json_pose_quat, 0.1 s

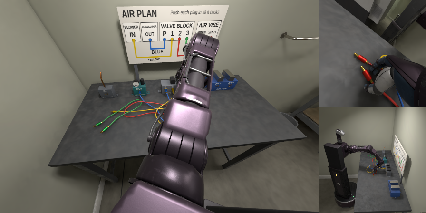R 68 -569 16, -6 -14 -99, -37 92 -10, 34, tips 12 16 104, 20 63 105, 5 63 105, -8 34 56, -18 33 50. Base. Head -71 48. Camera 75 -79 532, 22 -63 -74, -95 -32 0
{"arm": {"position": [0.068, -0.569, 0.016], "rotation": [0.042, 0.186, -0.980, 0.061], "gripper": 0.034, "thumb": [0.012, 0.016, 0.104], "index": [0.020, 0.063, 0.105], "middle": [0.005, 0.063, 0.105], "ring": [-0.008, 0.034, 0.056], "little": [-0.018, 0.033, 0.050]}, "base": [0.000, 0.000, 0.000], "head": [-1.241, 0.835]}

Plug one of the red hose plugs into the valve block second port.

{"arm": {"position": [0.068, -0.569, 0.015], "gripper": 0.029, "thumb": [0.012, 0.021, 0.104], "index": [0.020, 0.059, 0.105], "middle": [0.005, 0.058, 0.105]}}
